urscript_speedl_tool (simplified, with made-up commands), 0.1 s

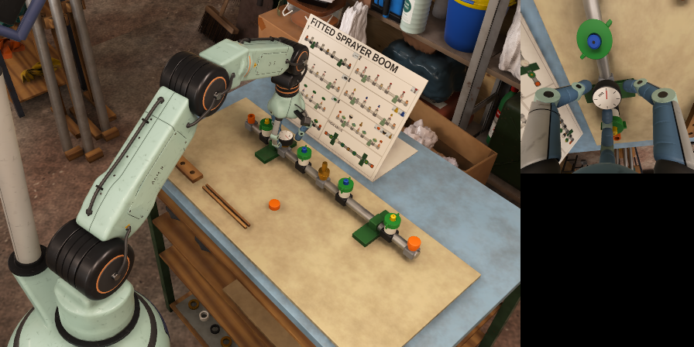R 68 1013 1146, 0 100 0, -100 0 0, 53, tips 0 -34 146, 30 17 147, -29 17 146. Base. Camera 1104, 0 71 70, 100 0 0

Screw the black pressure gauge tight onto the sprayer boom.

speedl(in_tool([-0.005, 0.001, 0.001, 0.00, 0.01, -0.19]), a=5)
rq_move(179)
set_thumb([0.000, 0.000, 0.000])
set_index([0.000, 0.000, 0.000])
set_middle([0.000, 0.000, 0.000])
set_base([0.000, 0.000, 0.00])
